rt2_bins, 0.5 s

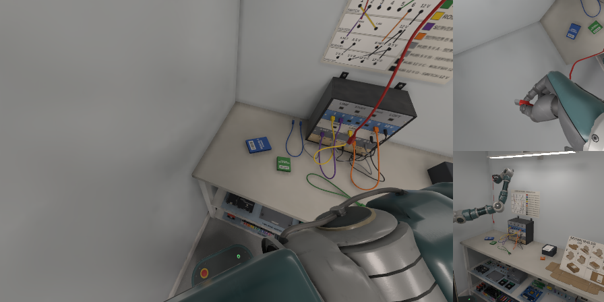R 314 -461 752, 58 77 27, 43 0 -90, 0, tips 17 37 125, 16 57 126, 7 45 63, -10 43 56, -22 42 51. Base. Camera 118 -34 632, 53 -21 -82, -37 -93 0

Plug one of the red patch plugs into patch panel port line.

0 128 128 128 128 128 128 255 128 128 128 128 128 128 128 128 128 128 128 128 128 128 128 128 128 128
